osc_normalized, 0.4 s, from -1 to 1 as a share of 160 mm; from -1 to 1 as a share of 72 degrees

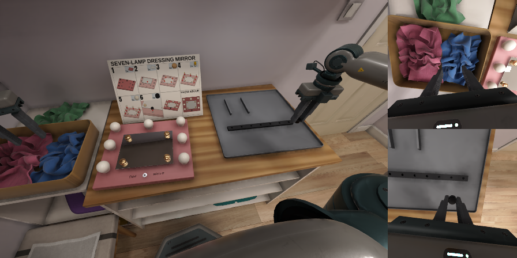R 412 -602 108, 0 -1 -100, -29 -96 1, 25. L 611 411 157, 0 0 -100, 12 -99 0, 60. Base. Head -19 49. Camera 127 -26 569, 62 -21 -76, -33 -95 0

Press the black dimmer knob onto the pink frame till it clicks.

[-0.003, 0.599, 0.007, 0.000, 0.000, 0.000, 1.00, 0.000, 0.000, 0.000, 0.000, 0.000, 0.000, 0.06, 0.000, 0.000, 0.000, 0.000, 0.000]
